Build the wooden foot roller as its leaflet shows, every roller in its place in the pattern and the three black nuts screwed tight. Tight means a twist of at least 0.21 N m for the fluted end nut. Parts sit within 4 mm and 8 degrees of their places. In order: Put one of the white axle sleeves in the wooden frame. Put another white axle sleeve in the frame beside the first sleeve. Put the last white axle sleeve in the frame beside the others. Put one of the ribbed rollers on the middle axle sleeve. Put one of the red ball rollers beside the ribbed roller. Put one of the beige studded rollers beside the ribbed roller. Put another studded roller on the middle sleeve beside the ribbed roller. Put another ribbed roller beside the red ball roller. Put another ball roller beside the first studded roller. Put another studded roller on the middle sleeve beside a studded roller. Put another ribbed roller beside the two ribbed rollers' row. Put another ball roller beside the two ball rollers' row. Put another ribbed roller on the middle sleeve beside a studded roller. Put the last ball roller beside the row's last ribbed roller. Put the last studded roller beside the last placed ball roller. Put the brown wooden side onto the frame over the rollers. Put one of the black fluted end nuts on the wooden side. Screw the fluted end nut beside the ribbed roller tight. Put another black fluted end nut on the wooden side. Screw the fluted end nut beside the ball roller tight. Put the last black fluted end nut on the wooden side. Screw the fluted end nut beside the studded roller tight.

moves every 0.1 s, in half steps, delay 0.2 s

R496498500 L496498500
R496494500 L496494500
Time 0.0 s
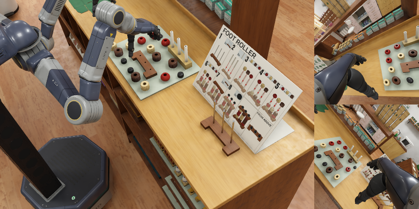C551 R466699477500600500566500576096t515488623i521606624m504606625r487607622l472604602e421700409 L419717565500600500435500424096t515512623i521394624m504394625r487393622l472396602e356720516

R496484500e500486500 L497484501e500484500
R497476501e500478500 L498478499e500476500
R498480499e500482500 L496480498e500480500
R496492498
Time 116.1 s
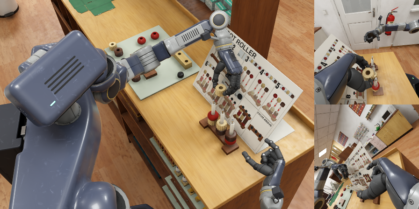C551 R556738388451500587587500549050t515503624i515591625m506544575r490540566l479539560e488745296 L537730443462587468435500576035t515478624i524428625m506428625r489457556l478458551e471715475

L512514482
L503508495501502498500
L497502501501500498500
hold
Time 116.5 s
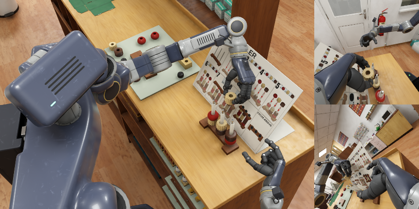C551 R556738388451500587587500549050t515503624i515591625m506544575r490540566l479539560e488745296 L542731437459587471442500581035t515478624i524428625m506428625r489457556l478458551e477713472

L496498498
hold
hold
L498498499t502481495i498509498
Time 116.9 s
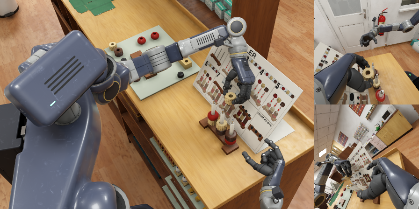C551 R556738388451500587587500549050t515503624i515591625m506544575r490540566l479539560e488745296 L542731437460587471442500581035t515478624i524428625m506428625r489457556l478458551e477714472

L496498498
L484500487
L471502478
L468512476
L471524478t502480495i499510498
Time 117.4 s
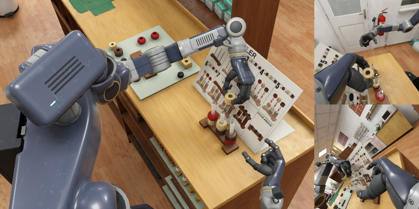C551 R556738388451500587587500549050t515503624i515591625m506544575r490540566l479539560e488745296 L539732435460587471442500581035t515478624i523428625m506428625r489457556l478458551e475716472

L481536485
L492542493
L498542499e493512496
L500542500e493510496
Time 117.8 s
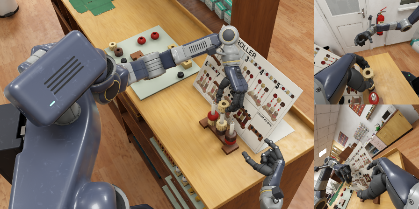C551 R556738388451500587587500549050t515503624i515591625m506544575r490540566l479539560e488745296 L535739432460587471442500581035t515478624i523428625m506428625r489457556l478458551e471722471

L498552499e493514492
L496560498t501485497i499508499m500508498
L498554499t500495499i500503499m500503499
L498540499t500501500i500499500m500499500
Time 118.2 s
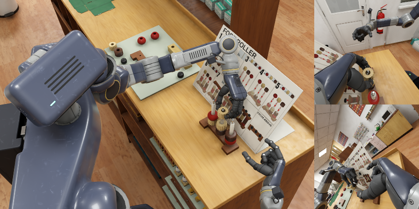C551 R556738388451501587587500549050t515503624i515591625m506544575r490540566l479539560e488745296 L535749432459587471442500581035t515478624i523428625m506428625r489457556l478458551e468726469

L499520497t500502500i500498500m500498500
Lt500502500i500497500m500497500
hold
hold
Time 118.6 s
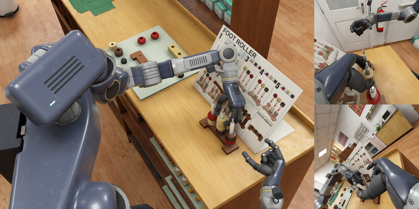C551 R556738388451500587587500549050t515503624i515591625m506544575r490540566l479539560e488745296 L535756432460587471442500581040t515481624i523426625m506426625r489457556l478458551e468728468

Lt500501500r500501501l500501501
Lr500501502l500500503
Lr500502506l500501504
Lr500501504l501503504
Ll501502505
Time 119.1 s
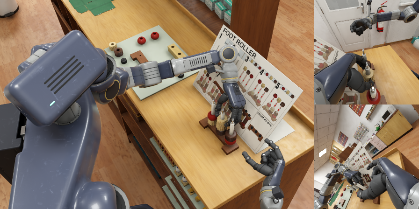C551 R556738388451500587587500549050t515503624i515591625m506544575r490540566l479539560e488745296 L535756432460587471442500581042t515482624i524425625m506425625r490459559l478459554e468728468

L496498500r500500502l500500503
Ll500500503
Lr500500502
Lr500500502l501500501
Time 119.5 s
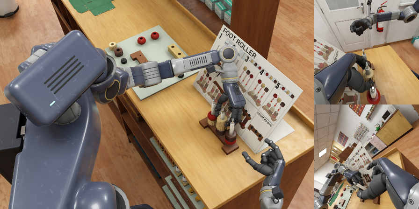C551 R556738388451500587587500549050t515503624i515591625m506544575r490540566l479539560e488745296 L535756432460587471442500581042t515482624i524425625m506425625r490459563l478461559e467728468

Lr500500502l501500501
L498488499r500500502
L498470499r500500502
L498446499
L498420499
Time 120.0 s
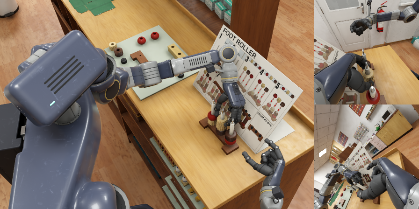C551 R556738388451500587587500549050t515503624i515591625m506544575r490540566l479539560e488745296 L535753432460587471442500581042t515482624i524425625m506425625r490460565l479461560e468727468

L490404506t500506500i500494500m500494500e513462523
L473404520500498500500e493456537
L451432544500494500500e458456552
L425478566499490502500e418472555
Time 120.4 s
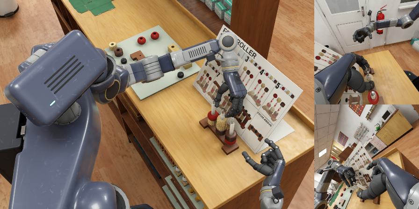C551 R556738388451500587587500549050t515503624i515591625m506544575r490540566l479539560e488745296 L533735434460587471441500581051t515486624i524420625m506420625r490460566l479461560e469720474

L411512579499488502500e395490543
L407520584500488500500e391492532
L409520583500488500500e390480527
L410520581499486502500e396476519
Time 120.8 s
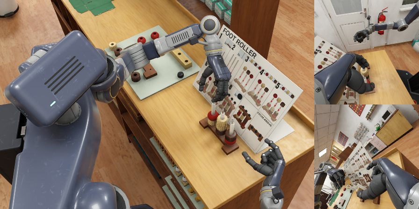C551 R555738388451501587587500549050t515503624i515591625m506544575r490540566l479539560e488745296 L518734448462587468435500576054t515488624i524419625m506419625r490460566l479461560e447716483

L410518581499488502500e401474510
L409518583502488501500e414482499
L409518583502488501500e424494488
L409520580500488500500e435498485
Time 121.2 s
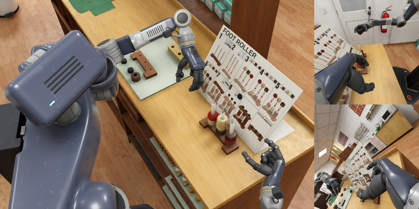C551 R556738388451501587587500549050t515503624i515591625m506544575r490540566l479539560e488745296 L496739469466587464427500569054t515488624i524419625m506419625r490460566l479461560e425711485

L409520580499488502500e444496486
L410518581501488503500e450482491
L410518581502488501500e456468497
L410518581502488501500e465470497
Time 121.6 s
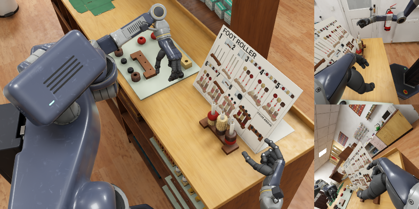C551 R556738388451501587587500549050t515503624i515591625m506544575r490540566l479539560e488745296 L478743484469586460422501562054t515488624i524419625m506419625r490460566l479461560e411710482

L410520581502488501500e479478500
L410522581500488500500e492482502
L422532569500490500500
L444554549502494501500
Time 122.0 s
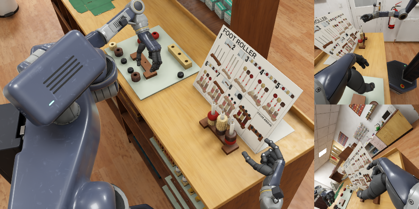C551 R555738388451500587587500549050t515503624i515591625m506544575r490540566l479539560e488745296 L456748504474586457415500553054t515488624i524419625m506419625r490460566l479461560e406705481

L467560527502496501500
L487550511
L497532501
hold
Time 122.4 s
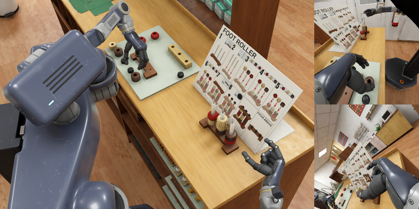C551 R556738388451501587587500549050t515503624i515591625m506544575r490540566l479539560e488745296 L448758512476586456413501549054t515488624i524419625m506419625r490460566l479461560e409707482

hold
L499498497
hold
L499508497
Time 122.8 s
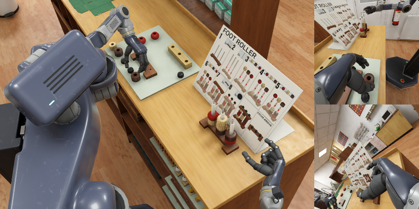C551 R556738388451501587587500549050t515503624i515591625m506544575r490540566l479539560e488745296 L448761512475587456413500550054t515488624i524419625m506419625r490460566l479461560e409707482

L501524498
L502536496
L501540498
L498538499t500490500i500508500m500508500
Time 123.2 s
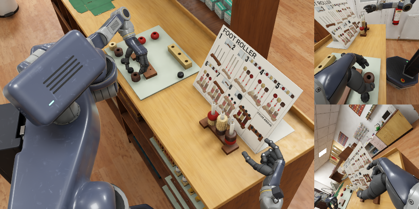C551 R556738388451501587587500549050t515503624i515591625m506544575r490540566l479539560e488745296 L448766512475586456413500550054t515488624i524419625m506419625r490460566l479461560e411709482

L499532497t500495500i500502500m500502500e512504502
L499520497t501483498i499507500m500507499r500500498l500500498
L498508499t500496500i500504500m500505500r501500500l501500500
Lt500498500r500500501
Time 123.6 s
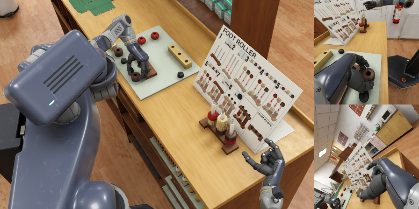C551 R556738388451501587587500549050t515503624i515591625m506544575r490540566l479539560e488745296 L448773512475586456413500550041t515480624i523423625m506423625r490460565l478461559e414711482

Lt500493499i500504499m500504499r500500501
Lt502477494i499510498m500509497r500500497l500500498
Lt503464487i498516496m500515494
Lr500500497l501500497
